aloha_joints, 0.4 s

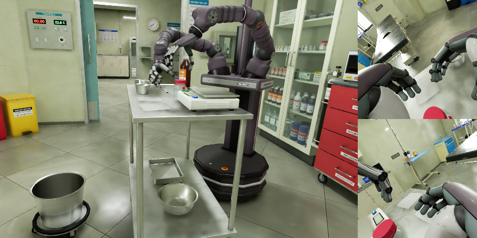R joints 28 63 48 76 23 5 -19, 794 -26 950, 17 89 -42, 98 -17 5, 86, tips 15 -9 140, 21 92 141, 4 92 140, -12 93 136, -27 96 121. L joints -4 58 23 50 -28 47 -19, 810 58 1007, 0 0 -100, -77 64 0, 75, tips 15 3 139, 21 -87 140, 4 -87 141, -12 -88 136, -27 -91 121. Torso joints 525. Camera 1674 704 1074, -77 -57 -28, -61 79 4
[-0.066, 1.013, 0.407, 0.880, -0.485, 0.820, -0.329, 0.66, 0.015, 0.003, 0.139, 0.021, -0.087, 0.140, 0.004, -0.087, 0.141, -0.012, -0.088, 0.136, -0.027, -0.091, 0.121, 0.486, 1.093, 0.831, 1.334, 0.397, 0.092, -0.338, 0.76, 0.015, -0.009, 0.140, 0.021, 0.092, 0.141, 0.004, 0.092, 0.140, -0.012, 0.093, 0.136, -0.027, 0.096, 0.121, 0.525]

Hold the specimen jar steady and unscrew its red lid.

[-0.060, 1.027, 0.397, 0.895, -0.485, 0.789, -0.326, 0.60, 0.015, -0.001, 0.140, 0.021, -0.084, 0.140, 0.004, -0.084, 0.141, -0.012, -0.084, 0.136, -0.027, -0.087, 0.121, 0.441, 1.149, 0.828, 1.301, 0.388, 0.054, -0.346, 0.70, 0.015, -0.005, 0.140, 0.021, 0.089, 0.141, 0.004, 0.090, 0.140, -0.012, 0.090, 0.136, -0.027, 0.093, 0.121, 0.525]
